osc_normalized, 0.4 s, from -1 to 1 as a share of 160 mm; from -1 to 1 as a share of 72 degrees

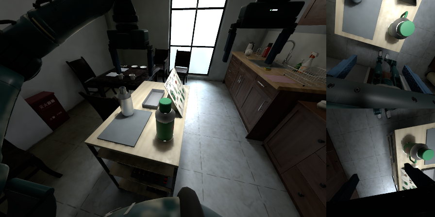R 507 -165 1366, 0 0 -100, 0 100 0, 110. L 477 191 1315, 0 0 -100, 0 -100 0, 110. Base. Head 11 37. Camera 114 17 1443, 78 15 -60, 19 -98 0

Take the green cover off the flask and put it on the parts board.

[0.000, 0.000, 0.000, 0.000, 0.000, 0.000, -1.00, 0.000, 0.000, 0.000, 0.000, 0.000, 0.000, -1.00, 0.236, -0.423, 0.044, 0.000, 0.000]
